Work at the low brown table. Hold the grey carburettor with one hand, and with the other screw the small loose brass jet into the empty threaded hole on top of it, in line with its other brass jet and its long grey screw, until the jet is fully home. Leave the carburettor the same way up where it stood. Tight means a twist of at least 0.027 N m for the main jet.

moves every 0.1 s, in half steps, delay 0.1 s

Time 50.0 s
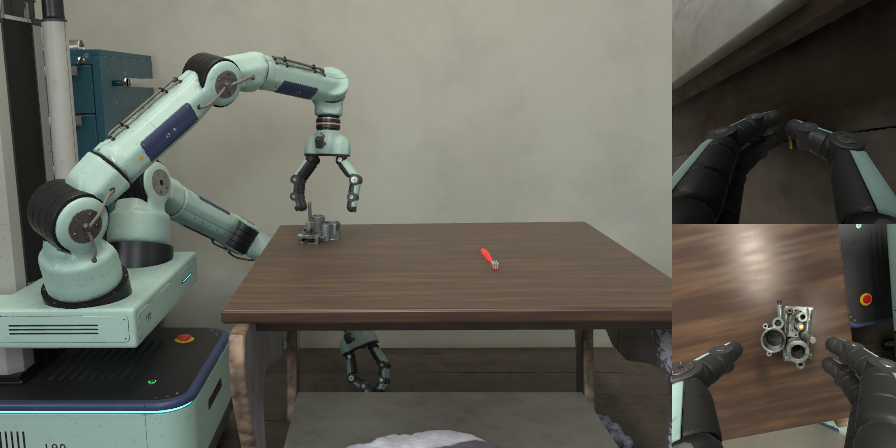C510 R494568706495598483405500530108t500434676i515564678m485564678e437493653 L525707754531581449411543514004t500514676i515488678m485488678e428603793

hold
L500502500t500497500i500503500m500502500
L500504500t500496500i500505500m500504500
L500504500t500496500i500505500
L500504500t500497500m500504500
Lt500498499i500502499m500502499
Lt500496498i500504498m500504498
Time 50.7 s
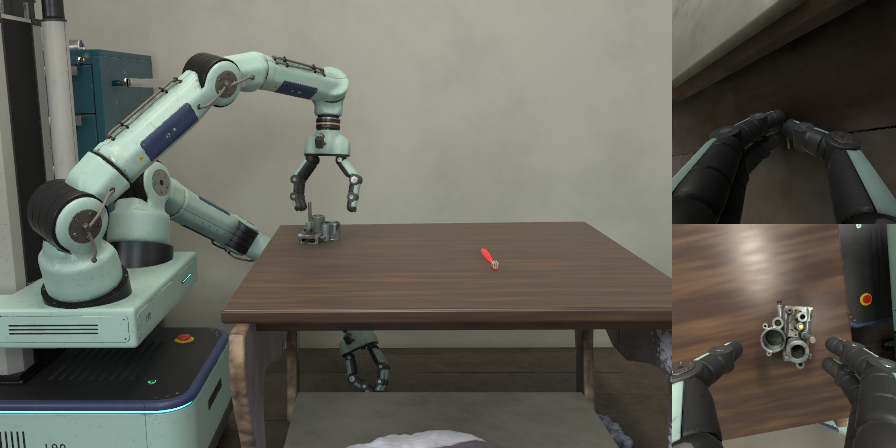C510 R494568706495598483405500530108t500434676i515564678m485564678e437493653 L524708754531581449411543514000t500509676i515492678m485491678e428603793

hold
Lt500499500i500501500m500501500
Li500501500
hold
hold
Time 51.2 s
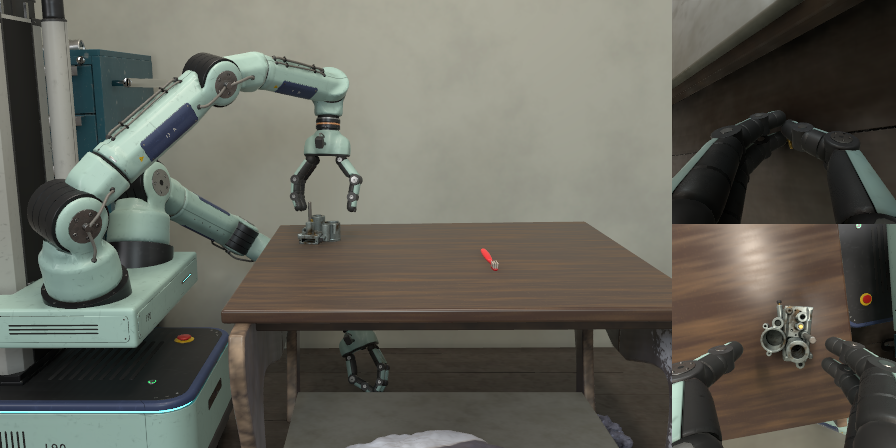C510 R494568706495598483405500530108t500434676i515564678m485564678e437493653 L524708754531581450411543514000t500508675i515493678m485492677e428604792

L501500502
L500500504i500502499
L499500509t500498499
L496500512m500502499
L496498517
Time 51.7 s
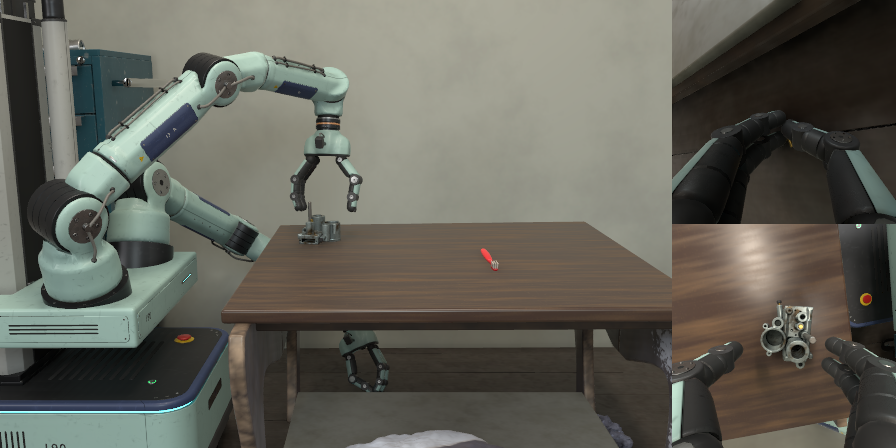C510 R494568706495598483405500530108t500434676i515564678m485564678e437493653 L524708755531581450411543514000t500508676i515494678m485492678e428603793

L495498519
L495500521t500499500m500501500
L495500519t500498500
L495500515t500498499i500503499m500502499
L497500510t500497499m500503499
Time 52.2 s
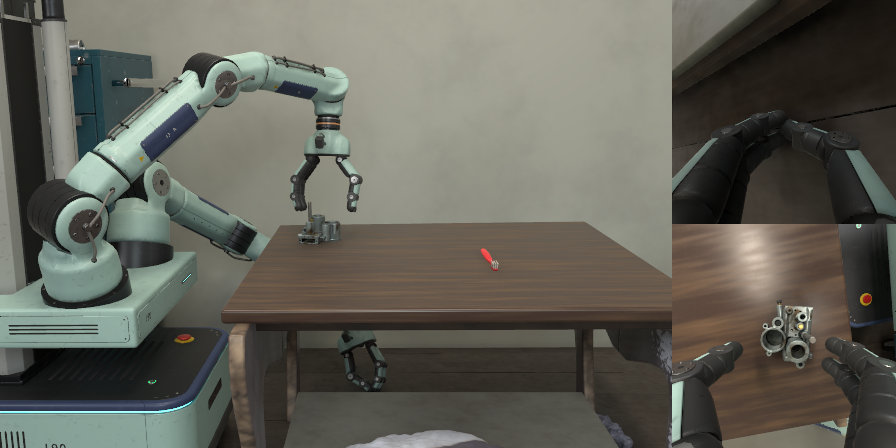C510 R494568706495598483405500530108t500434676i515564678m485564678e437493653 L523708760531581449411543514000t500508676i515494678m485493677e427603794

L498500505t500496499i500504499
Lt500495498i500504498m500504499
Lt500499500i500501500m500501500
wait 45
L501492502
L502484499
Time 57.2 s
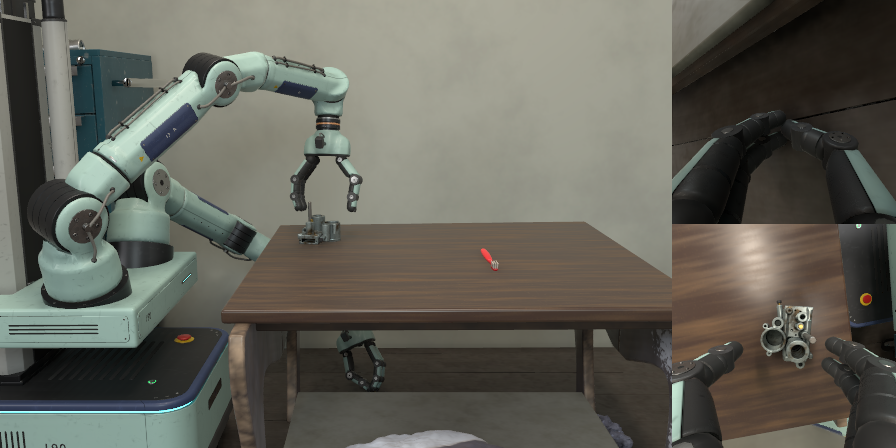C510 R494568706495598483405500530108t500434676i515564678m485564678e437493653 L522708761531581450411543514000t500507676i515494678m485493678e426603794

L503478490
L505480479
L507488469e502498499
L510496466
L511502461
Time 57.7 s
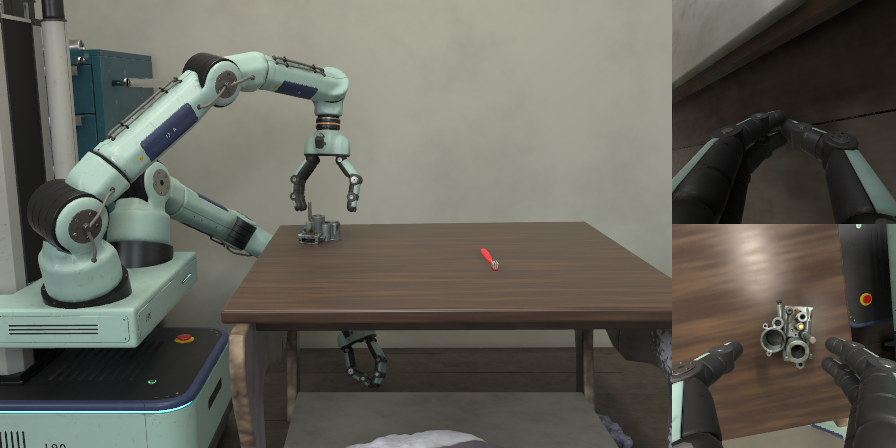C510 R494568706495598483405500530108t500434676i515564678m485564678e437493653 L524703758531581450411543514000t500507676i515494678m485493678e427600795

L510504464
L507504469
L505504481
L503504490
L500502496
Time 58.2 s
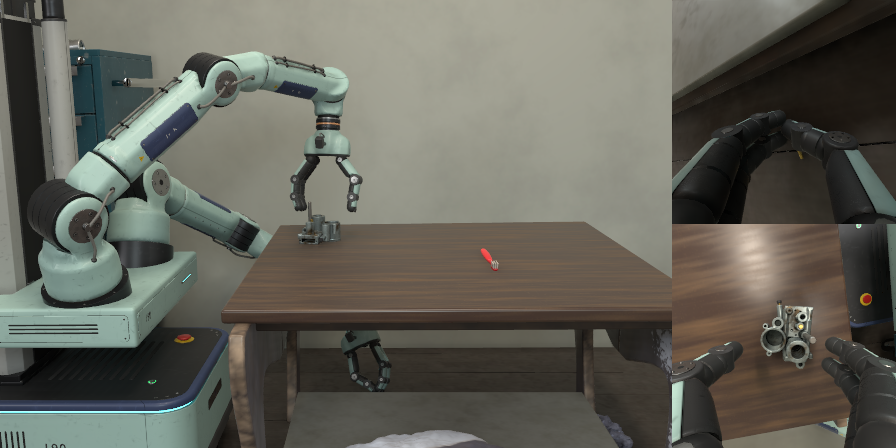C510 R494568706495598483405500530108t500434676i515564678m485564678e437493653 L526704749531581450411543514000t500507676i515494678m485493678e429601793

hold
hold
hold
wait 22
L500500500502500499500
L499504503502500495500
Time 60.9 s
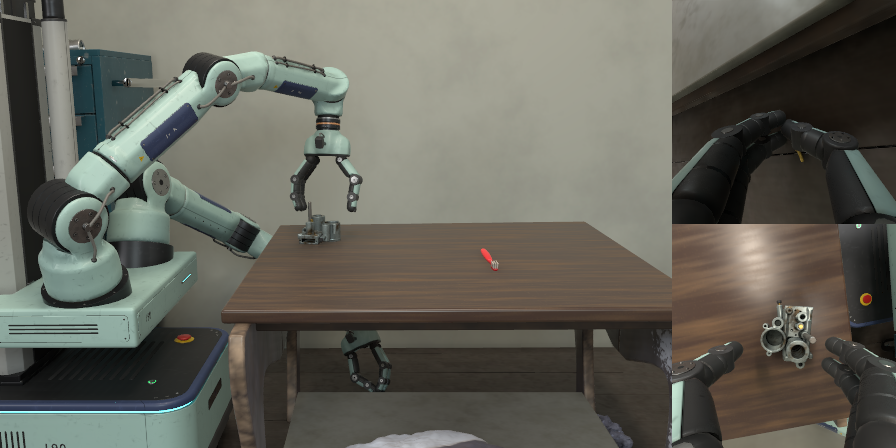C510 R494568706495598483405500530108t500434676i515564678m485564678e437493653 L526705749531581450411543514000t500507676i515494678m485493678e429601793

L498508507504500488500
L496510506502500489500
L499508503
L500506500
L501506502
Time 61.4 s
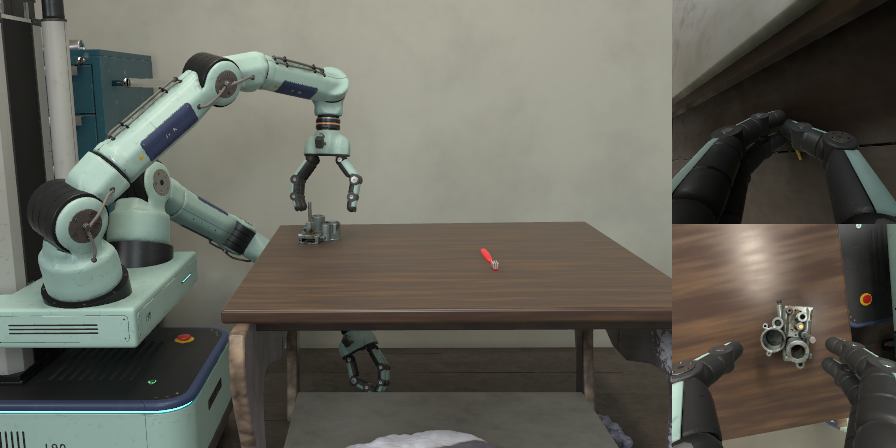C510 R494568706495598483405500530108t500434676i515564678m485564678e437493653 L526707750536579451414548515000t500507676i515494678m485493678e426603794

L500506500
L500504500
L499502498
L500504500
hold
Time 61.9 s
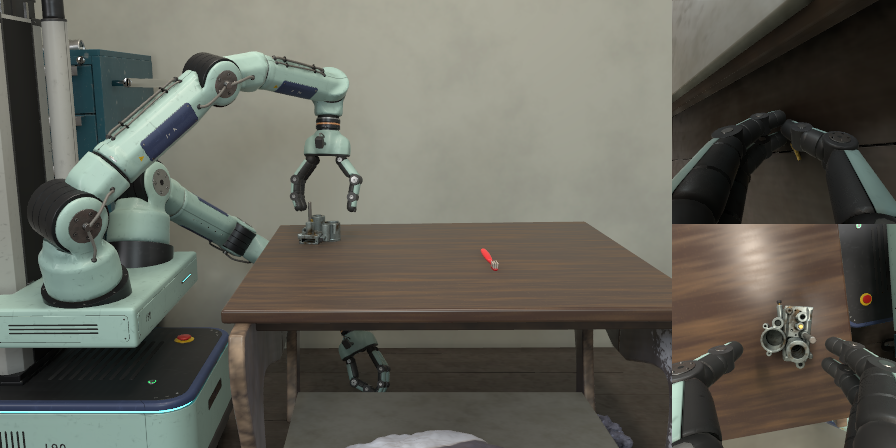C510 R494568706495598483405500530108t500434676i515564678m485564678e437493653 L526708750536579451414548515000t500507676i515494678m485493678e426604793

L500500500t500498499i500502499
Lt500497499i500504499m500503499
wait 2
Li500502499m500502499
Lt500498499
hold
Lt500499500i500501499m500501500
L501500502
L500500504503500501500
L498500511i500502499
L496500517t500498499m500502499
L495500519t500500499i500501500m500501500
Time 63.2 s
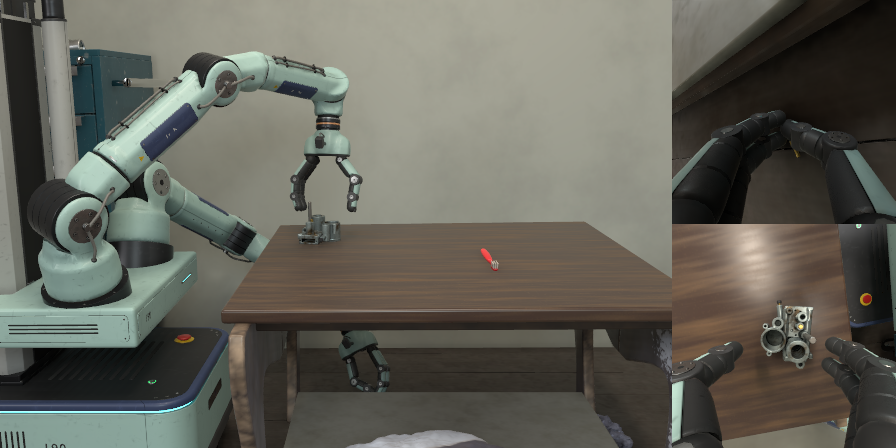C510 R494568706495598483405500530108t500434676i515564678m485564678e437493653 L525708751536580452414548515000t500507676i515494678m485493678e427604793

L495500521t500501500
L496500523t500499500
L496500523t500497499i500503499m500503499
L494500524m500502499
L495500526t500499500i500502499
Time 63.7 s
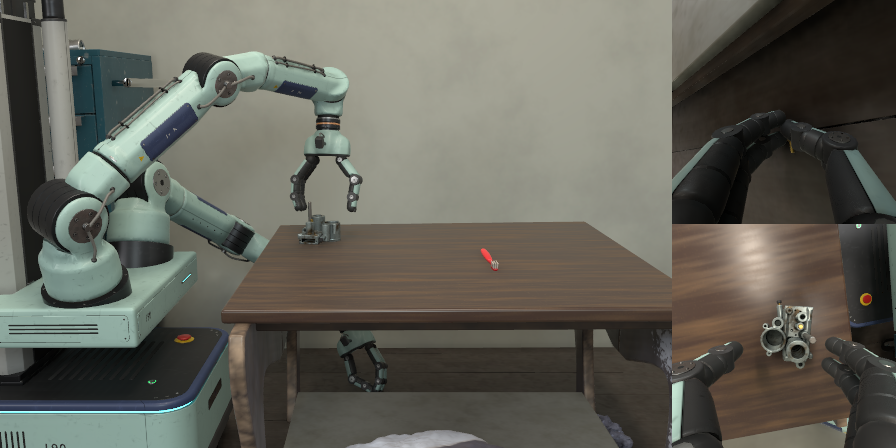C510 R494568706495598483405500530108t500434676i515564678m485564678e437493653 L524708757536580452413548515000t500506676i515494678m485494678e425603794

L496500527t500495498i500506498m500504498
L497500525t500499499i500502499m500501499
L496500523t500499500
L496500523i500501499
L495500521
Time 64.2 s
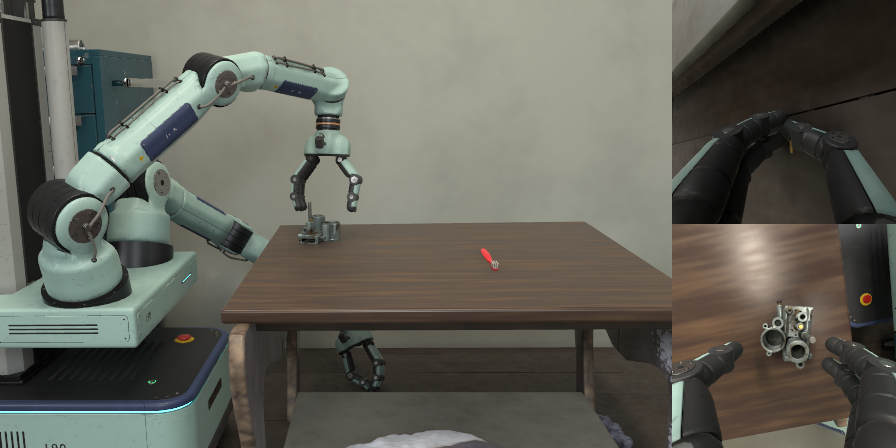C510 R494568706495598483405500530108t500434676i515564678m485564678e437493653 L523708763536580452414548515000t500507676i515494678m485494677e424603795

L496500517t500500499i500501500
L498500511m500501500
L498500507
Lt500499500i500502499
Lt500498500
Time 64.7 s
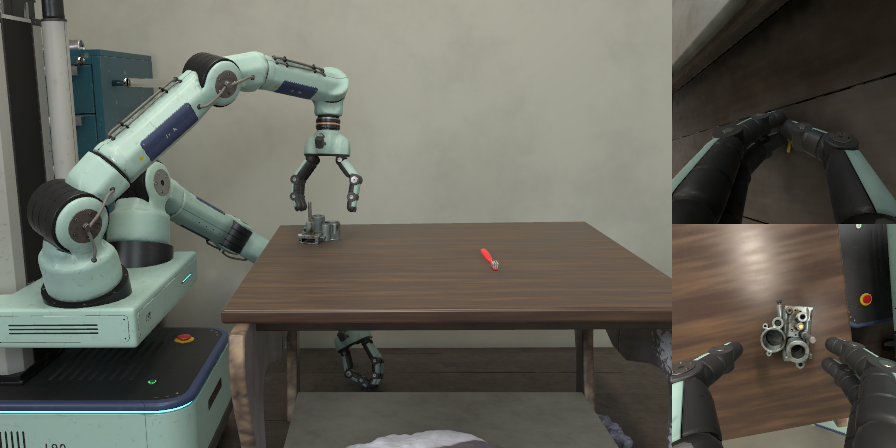C510 R494568706495598483405500530108t500434676i515564678m485564678e437493653 L522708767536580452414548515000t500507676i515494678m485494678e423603796

hold
Lt500499500
L500500500i500501500
hold
L499500503
L497500508i500501499
L492500514503500501500
L489500517503500503500
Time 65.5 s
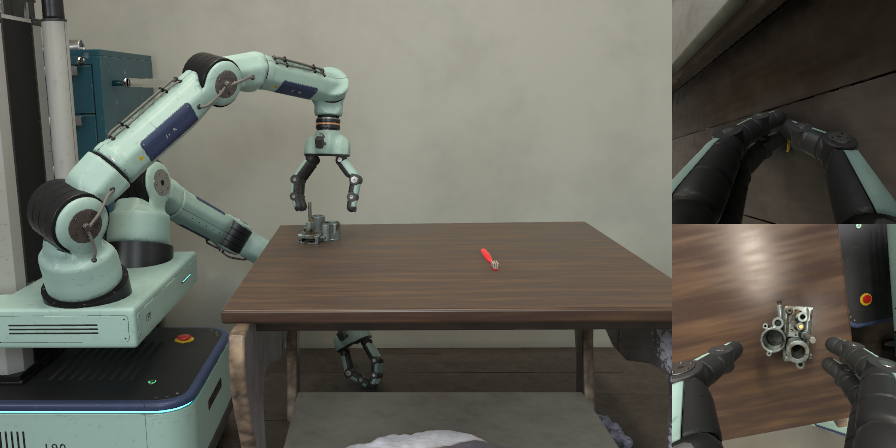C510 R494568706495598483405500530108t500434676i515564678m485564678e437493653 L522708768536580452413548515000t500507676i515494678m485494678e423603796

L488500520506500504500
L486500525506500504500t500498499i500504499m500502499
L485500527506500504500e490494508
L485500527506500504500t500499500i500501500m500501500e490494508
L485500523506500504500t500498499i500503499m500502499
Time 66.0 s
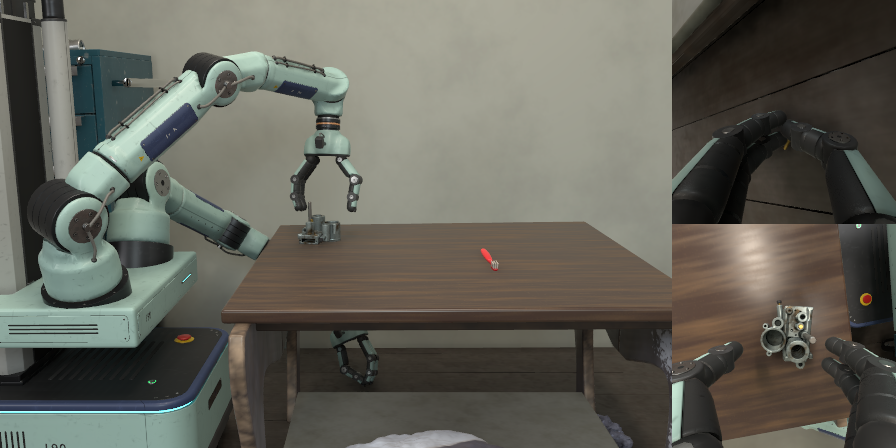C510 R494568706495598483405500530108t500434676i515564678m485564678e437493653 L518708774533584456412544518000t500506676i515494678m485494678e422601798

L484500525506500504500t500501500i500500499m500501500
L484500525505500502500
L485500527506500504500t500497499i500504499m500503499
L485500527506500504500t500496499i500505499
L485500527506500504500
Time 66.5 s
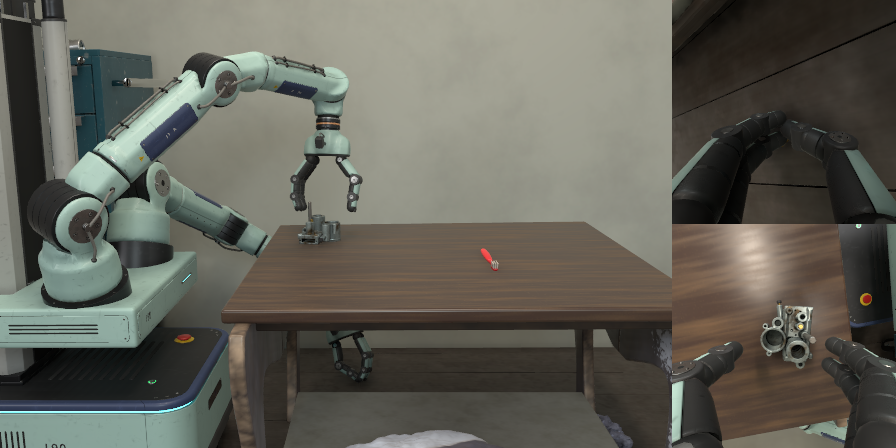C510 R494568706495598483405500530108t500434676i515564678m485564678e437493653 L514708781530587460411540520000t500507676i515494678m485493678e420598801

L485500527506500504500t500500501i500500499m500501500
L485500527506500504500t500497499i500504499m500503499
L484500525506500504500t500498499i500503499
L484500525506500504500t500497498i500505498
L485500527506500504500t500497498m500504498
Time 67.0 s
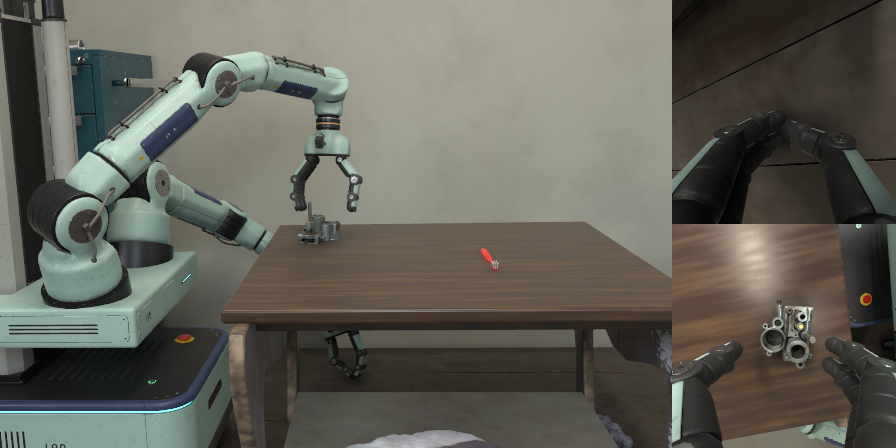C510 R494568706495598483405500530108t500434676i515564678m485564678e437493653 L510707788528589465409536522000t500506676i515494679m485493678e419594803

L485502527506500504500t500496498
L485502523
L489502517503502503500
L492502514503500503500
L494502511503500503500
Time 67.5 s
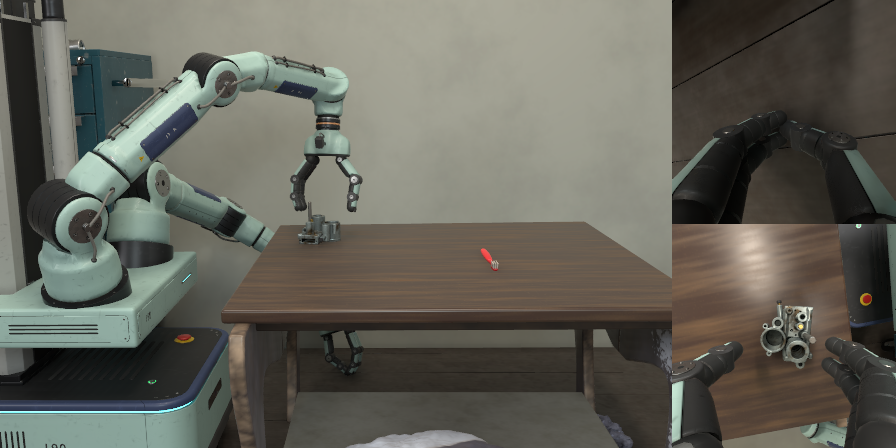C510 R494568706495598483405500530108t500434676i515564678m485564678e437493653 L507707794525592468409533523000t500506676i515495678m485494678e418592804

hold
L497502503
hold
hold
hold
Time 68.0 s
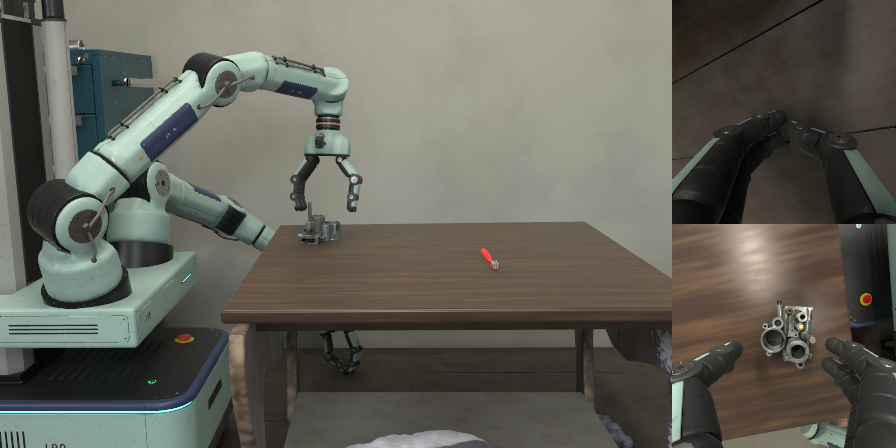C510 R494568706495598483405500530108t500434676i515564678m485564678e437493653 L506707795524592469408532524000t500506676i515495678m485493678e418591805

L500500500
L500496500
L500488500
L499478498502500499500
L501468497506500504500t500501500i500500499m500501500e500470511
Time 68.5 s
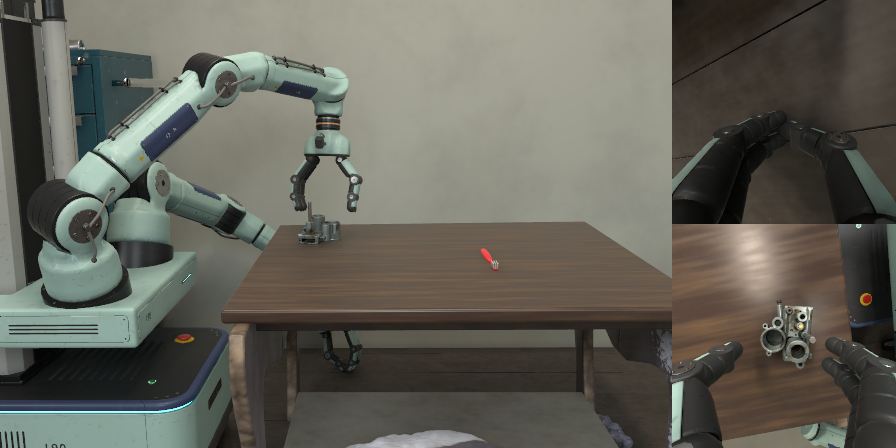C510 R494568706495598483405500530108t500434676i515564678m485564678e437493653 L506706795524592470408532524000t500506676i515495678m485494678e418590805

L502462499511500506500t500499500
L504458499514500509500i500501499m500502499
L502458499514500509500t500497499i500502499m500503499
L501466497512500508500t500498499m500502499
L499476498508500505500t500499499
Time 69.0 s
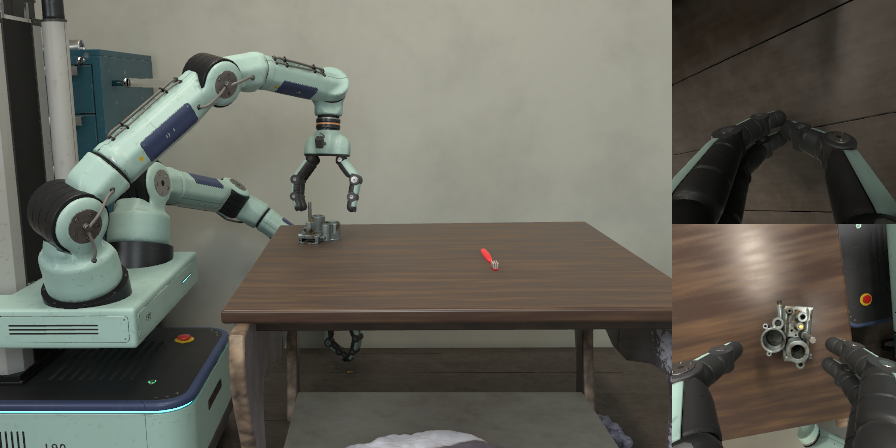C510 R494568706495598483405500530108t500434676i515564678m485564678e437493653 L506696795519596480406524526000t500506676i515494678m485494678e421578808

Lt500501500i500501500m500501500
L500496500
L500500500501500502500t500499500
L500498500t500499500
hold
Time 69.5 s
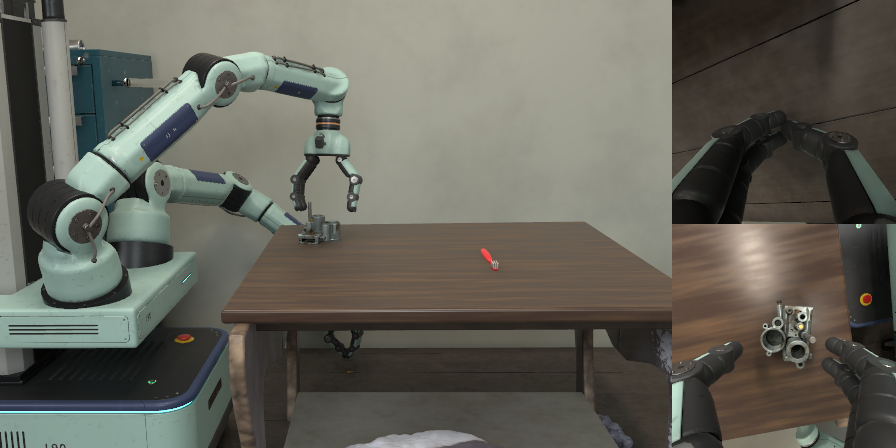C510 R494568706495598483405500530108t500434676i515564678m485564678e437493653 L506694795517597482406521527000t500507676i515494678m485494678e423573808

Lt500501500i500500499m500500499
Lt500510504i500488504m500488504
Lt500537509i500464508m500464508
Lt500559508i500438506m500438506
Lt500564500i500437499m500436499
Lt500548493i500456495
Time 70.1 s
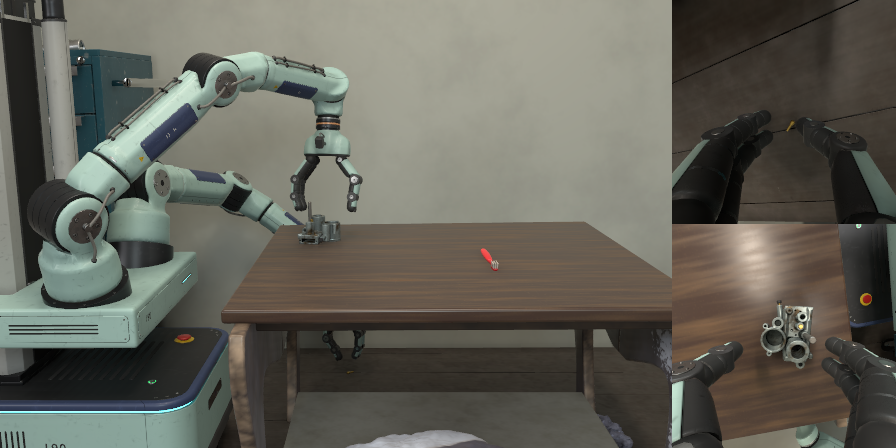C510 R494568706495598483405500530108t500434676i515564678m485564678e437493653 L506694795517597482406521527054t500539685i515463686m485463686e423573807

Lt500528492i500472493m500473493
Lt500516494i500483495m500484495
hold
hold
R500504500t500503500i500499500m500499500 L500502500502510499500t500499499i500501499m500500499
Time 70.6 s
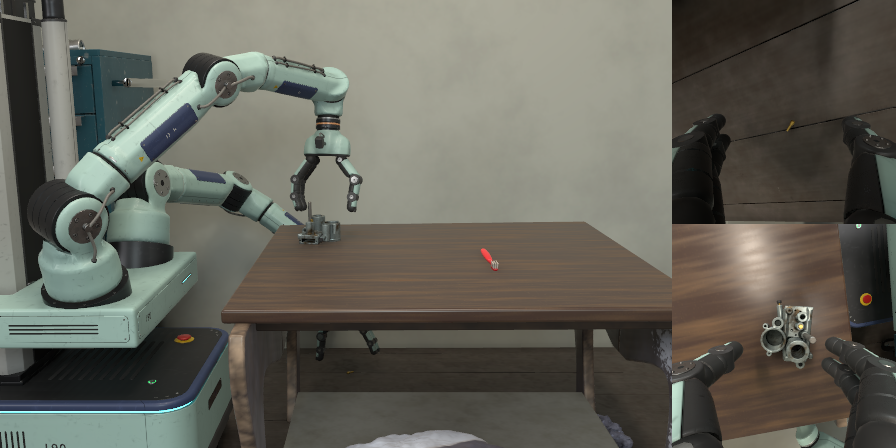C510 R494568706495598483405500530108t500434676i515564678m485564678e437493653 L506694795517597482406521527152t500590677i515411679m485411679e423573807

R497508499t500502500i500501500m500501500 L500504500506520500500t500495500i500505500m500505500
R497514499t500508500i500495500m500495500 L501508502511532500500t500492500i500508500m500508500
R497516497500502500500t500501500i500499500m500499500 L501508502513540499500t500490500i500510500m500510500
R497518497 L499510503513544499500t500490499i500510499m500510499
R497518497t500508500i500493500m500493500 L498510501513546501500t500491499i500510499m500510499e515502490
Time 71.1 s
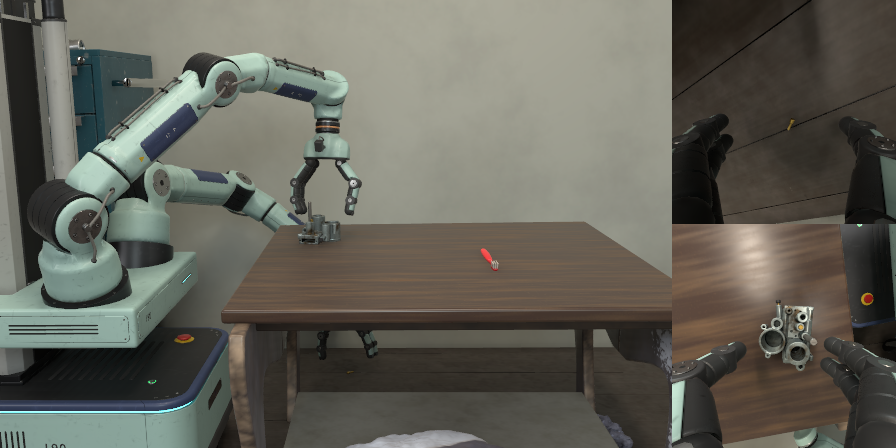C510 R494571706495598483405500531100t500439676i515562678m485562678e438493652 L506695795514598485414519547142t500583677i515419679m485419679e426573806

R497518499t500499500i500499500m500499500 L501510502511546502500t500493500i500510500m500510500
R499518498t500502500i500498500m500498500 L501510502511546502500t500494500i500511500m500510500
R499518496t500496500i500502500m500502500 L501510502511546502500t500494500i500511500m500511500
R499518496 L498510501511546502500t500493500i500512500m500511500
R499518496 L498510501510544505500t500492500i500511500m500511500
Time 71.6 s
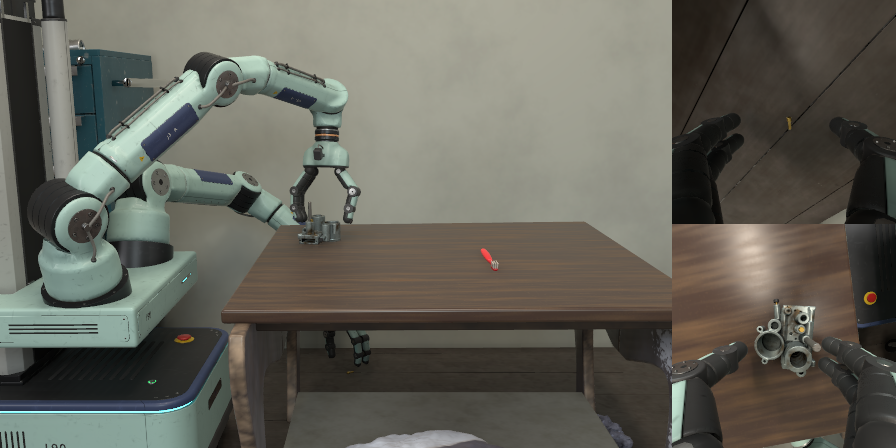C510 R493575705495598483405500531097t500440677i515559678m485559678e438493652 L506698796508599491441512580114t500571677i515435678m485434678e431573803

R500518496 L499510503510544505500t500492500i500512500m500511500
R499518496 L501510502508546505500t500492500i500512500m500512500e520508486
R499518498 L500510500508544505500t500492500i500512495m500512496
R499514498 L500508500506536504500t500491500i500512490m500512491
R499510498 L501504502505526502500t500491500i500511485m500511486
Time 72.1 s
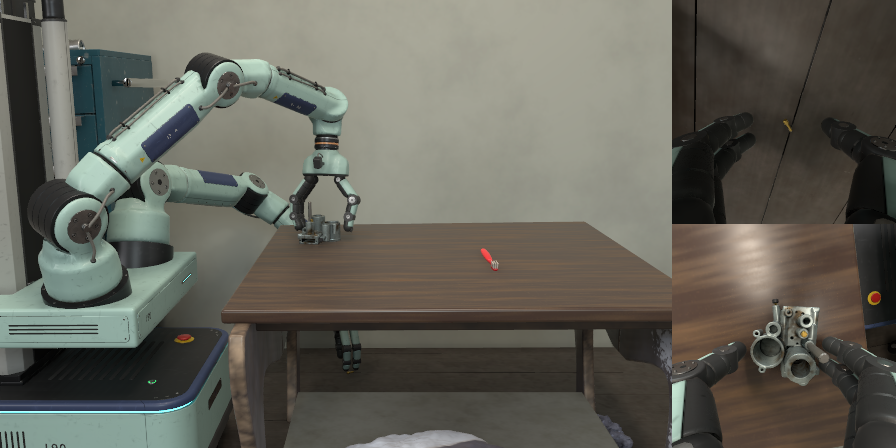C510 R493580705495598483405500531099t500438677i515560678m485560678e439494651 L505701796502600498477503597085t500560677i515453677m485452678e436574800

L498502501503514503500t500491500i500510487m500510486
R499502498 L500502500t500490494i500510491m500510490
Lt500489489i500510496m500510495
L500500500500500500500t500489485i500509499m500510499
Lt500490487i500510500m500510500
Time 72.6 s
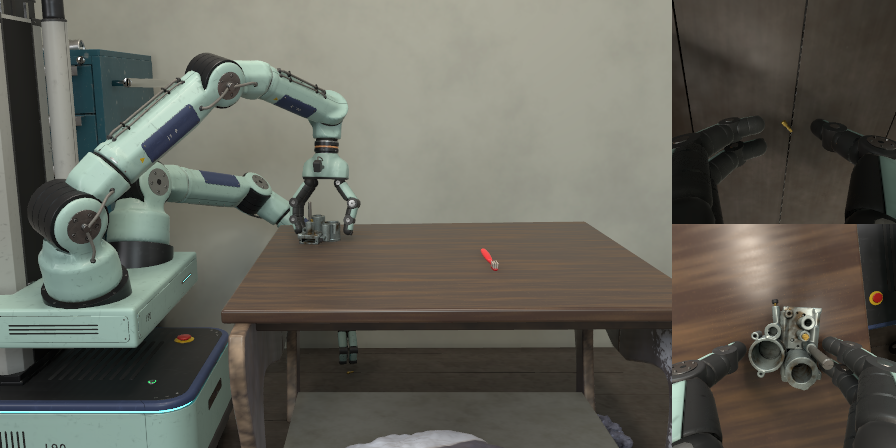C510 R493582704495598483405500531099t500438677i515560678m485560678e439494651 L505702797500600500490500599052t500544672i515470660m485469660e438574798

Lt500490492i500505500m500510500
Lt500492497i500505500m500506500
Lt500493500i500505500m500505500
Lt500495500i500504500m500502500
Lt500494500
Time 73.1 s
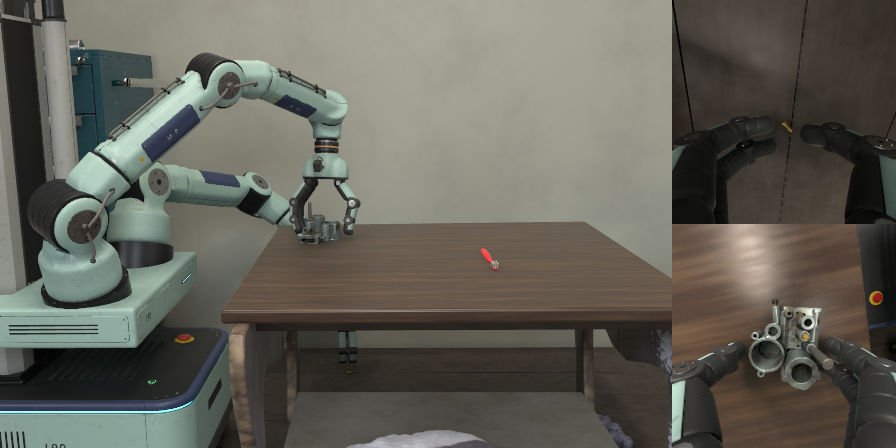C510 R493582704495598483405500531099t500438677i515560678m485560678e439494651 L505702797500600500490500599027t500530659i515480660m485481660e438574798

Rt500503500i500499500m500499500 Lt500494500
Rt500506500i500496500m500496500 Lt500494500
Lt500495500
Ri500496500m500496500 Lt500499499i500502499m500502499
Ri500495500m500495500 Lt500498498i500503499m500503499
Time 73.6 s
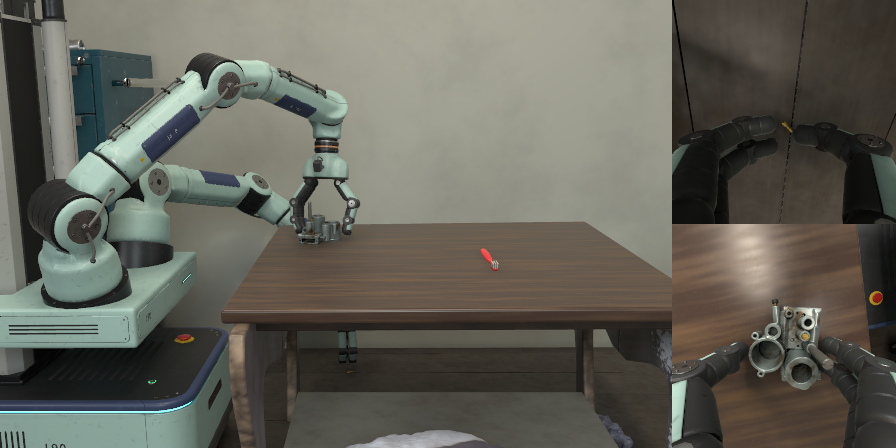C510 R493582704495598483405500531091t500443677i515557678m485557678e439494651 L505702797500600500490500599016t500521659i515482660m485482660e438574798

Lt500500499i500501500m500501500
Rt500502500i500495500m500495500 Lt500498500i500499500m500499500
Rt500504500i500495500m500501500 Lt500499501
Rt500504500i500495500m500501500
Rt500505500i500495500
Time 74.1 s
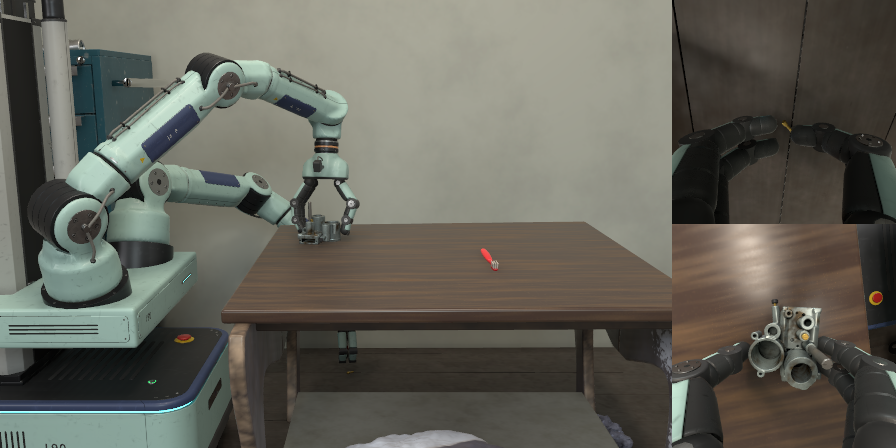C510 R493582704495598483405500531084t500446677i515551678m485554678e439494651 L505702797500600500490500599014t500519658i515483660m485483660e438574798

Rt500505500i500501500
Rt500501500i500500499
R500500500t500502500i500497500m500498500
Rt500505500i500493500m500495500
Rt500507500i500492500m500493500
Rt500507499
Rt500509499i500492499m500493499
hold
hold
Ri500494500
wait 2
R500500500502508499500
R500500500500516500500
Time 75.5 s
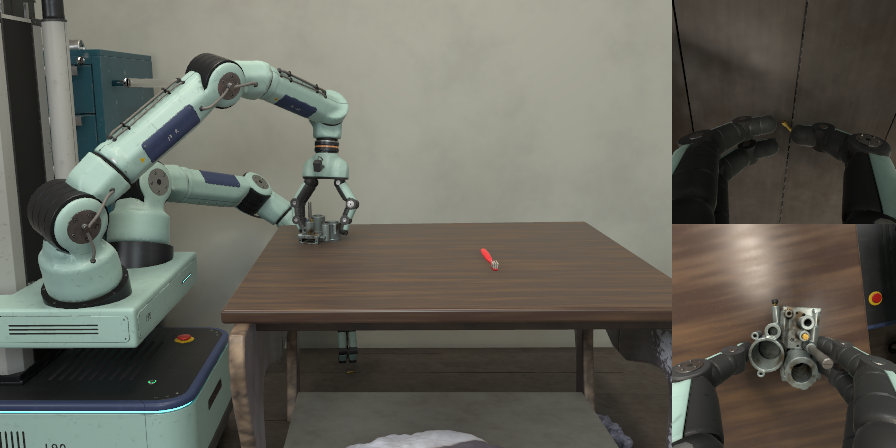C510 R493581704494598483405500531078t500450677i515548678m485553678e439494651 L505702797500600500490500599014t500519658i515482660m485482660e438574798

R502500499500522500500 L500502500
R502500499497530499500
R504500499496538501500
R503500501496544501500 L500502500
R504502499494548502500
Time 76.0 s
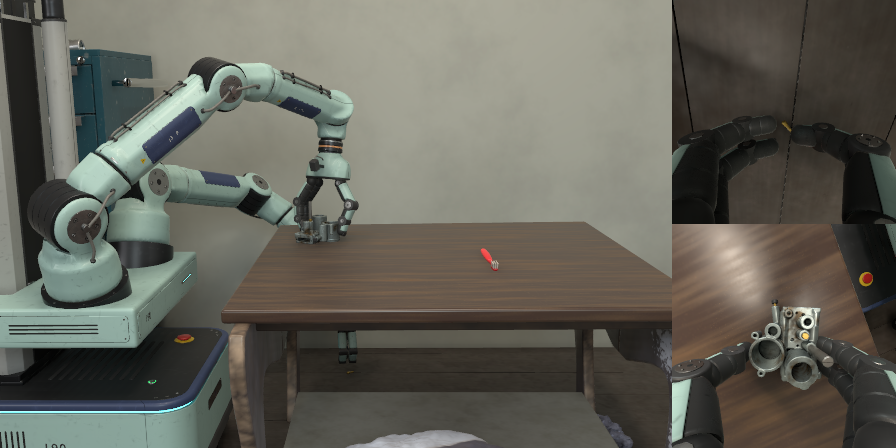C510 R493581704489598484416499555078t500450677i515548678m485553678e440496652 L505702797500600500490500599014t500519658i515482660m485482660e438574798

R503502497493548505500 L500502500
R504502499494548507500 L500502500
R505500496494548507500 L500504500
R503500497494548507500
R505502496495548508500 L500502500
